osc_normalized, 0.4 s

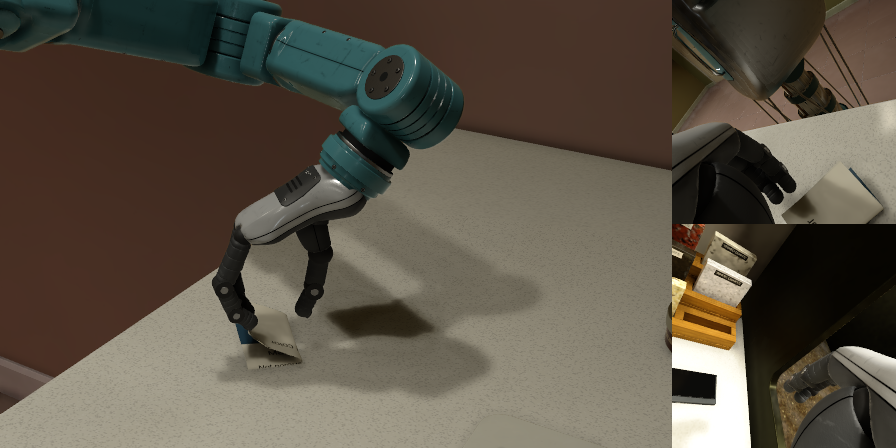R 483 52 214, 0 0 -100, 100 0 0, 96, tips 15 -12 123, 21 106 124, 4 106 125. L 173 464 52, -1 -3 -100, 12 99 -3, 36, tips 15 -22 124, 21 -73 125, 4 -73 125. Camera 855 221 470, -83 36 -42, 39 92 3

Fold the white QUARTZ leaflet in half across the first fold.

[0.000, 0.000, 0.000, 0.000, 0.000, 0.000, -1.00, 0.000, 0.000, 0.000, 0.000, 0.000, 0.000, 0.000, 0.000, 0.000, -0.013, 0.046, -0.077, 0.037, -0.007, -0.061, 0.33, -0.003, -0.003, 0.000, 0.000, 0.016, 0.000, 0.000, 0.025, 0.000]
